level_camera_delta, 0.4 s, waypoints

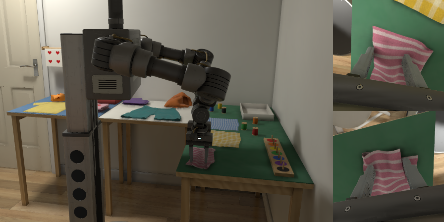R 144 543 1264, 0 100 0, -98 0 19, 52. L 163 546 1444, 0 100 0, 98 0 -19, 52. Base. Camera 1332, 0 25 97, 100 -1 0

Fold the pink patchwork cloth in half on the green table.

R507508501 L504507496500499500500 B500500500
